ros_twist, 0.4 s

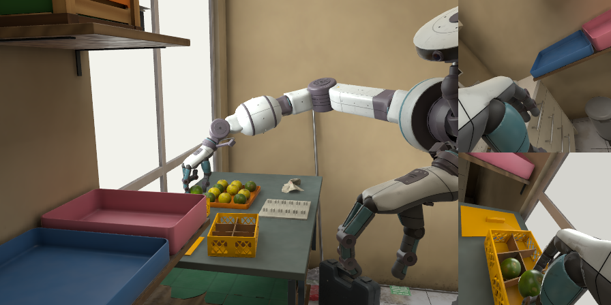R 843 -518 115, 3 2 -100, 89 46 4, 28, tips 21 25 153, 22 91 155, 9 55 79. L 536 488 273, 21 3 -98, -97 -13 -21, 59, tips 21 -18 154, 34 -97 155, 9 -98 155. Base. Camera 788 1090 574, -5 -98 -19, -100 5 -2

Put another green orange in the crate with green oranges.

right_twist: {linear: {x: 0.000, y: 0.001, z: -0.018}, angular: {x: 0.00, y: 0.00, z: -0.02}}
right_gripper: {position: 0.013}
right_thumb: {thumb_x: 0.000, thumb_y: 0.000, thumb_z: 0.000}
right_index: {index_x: 0.000, index_y: 0.000, index_z: 0.000}
right_middle: {middle_x: 0.000, middle_y: 0.000, middle_z: 0.000}
left_twist: {linear: {x: 0.000, y: 0.000, z: 0.000}, angular: {x: 0.00, y: 0.00, z: 0.00}}
left_gripper: {position: 0.060}
left_thumb: {thumb_x: 0.000, thumb_y: 0.000, thumb_z: 0.000}
left_index: {index_x: 0.000, index_y: 0.000, index_z: 0.000}
left_middle: {middle_x: 0.000, middle_y: 0.000, middle_z: 0.000}
cmd_vel: {linear: {x: 0.000, y: 0.000}, angular: {z: 0.000}}
